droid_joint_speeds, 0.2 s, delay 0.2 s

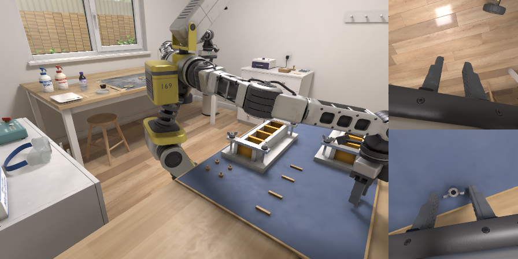R joints 100 91 -109 57 -85 83 -139, 292 -697 36, 0 0 -100, 97 25 0, 50. L joints 115 81 -91 119 -75 109 -50, 330 350 200, 0 0 -100, -100 2 0, 32. Torso joints 370. Base. Camera -309 -953 452, 35 83 -42, 92 -39 1

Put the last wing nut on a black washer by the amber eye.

[-0.02, -0.01, -0.01, -0.01, 0.02, -0.03, -0.01, 0.55, 0.00, 0.00, 0.00, 0.00, 0.00, 0.00, 0.00, 0.71, 0.000, 0.000, 0.000, 0.00]
